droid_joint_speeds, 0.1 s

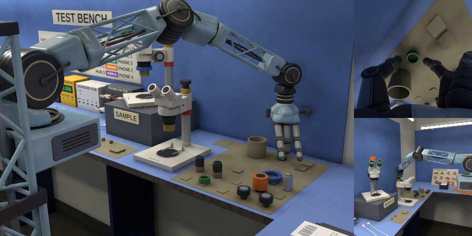R joints 5 75 -39 57 41 62 105, 871 -324 40, -4 -2 -100, -82 -57 4, 54, tips 0 -40 176, 30 123 159, 0 37 178, -30 125 157. Torso joints 625. Base. Camera -526 -855 599, 78 56 -29, 58 -82 -2

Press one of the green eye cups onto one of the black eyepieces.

[0.01, 0.06, 0.02, -0.05, 0.01, -0.02, 0.02, 0.65, 0.000, 0.000, 0.000, 0.000, 0.000, 0.000, 0.000, 0.000, 0.000, 0.000, 0.000, 0.000, 0.000, 0.000, 0.000, 0.00]
